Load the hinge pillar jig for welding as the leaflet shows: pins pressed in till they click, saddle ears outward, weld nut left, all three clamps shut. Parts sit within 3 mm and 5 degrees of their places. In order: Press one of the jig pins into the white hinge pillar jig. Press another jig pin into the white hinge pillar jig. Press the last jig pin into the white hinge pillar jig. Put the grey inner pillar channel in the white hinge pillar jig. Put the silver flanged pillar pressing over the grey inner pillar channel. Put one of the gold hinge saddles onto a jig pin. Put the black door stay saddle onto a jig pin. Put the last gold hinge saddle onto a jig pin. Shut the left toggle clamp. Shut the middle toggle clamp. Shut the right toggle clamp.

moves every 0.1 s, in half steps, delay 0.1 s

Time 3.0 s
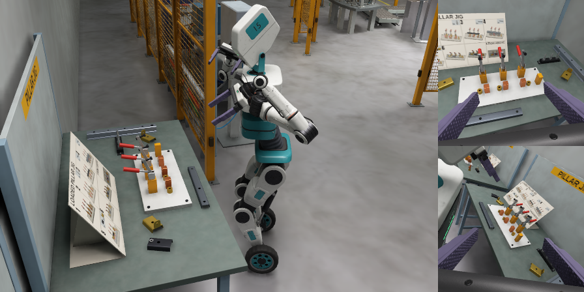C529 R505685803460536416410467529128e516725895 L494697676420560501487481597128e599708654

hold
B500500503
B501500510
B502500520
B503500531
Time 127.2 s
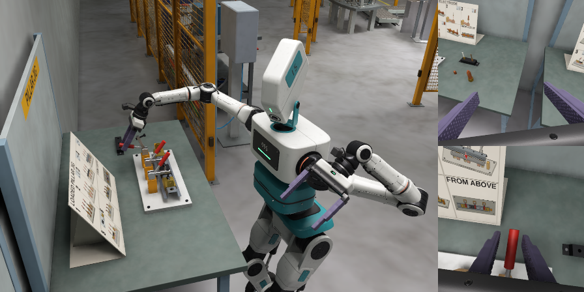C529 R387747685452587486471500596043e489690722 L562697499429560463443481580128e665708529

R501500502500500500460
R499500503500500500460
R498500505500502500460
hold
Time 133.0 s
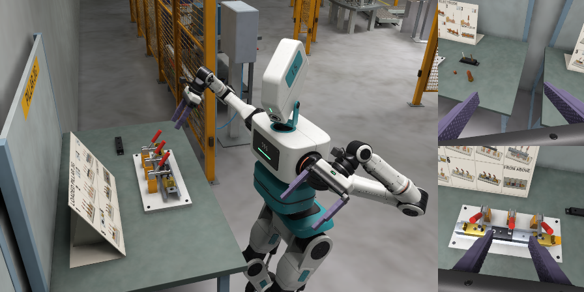C529 R452710675448584485472500596070e511699741 L562697499429560463443481580128e665708529

hold
hold
hold
hold
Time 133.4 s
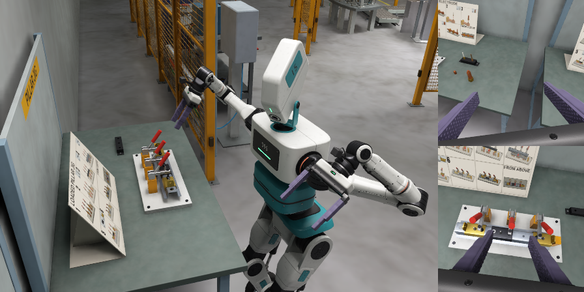C529 R452710675448584485472500596070e511699741 L562697499429560463443481580128e665708529

done
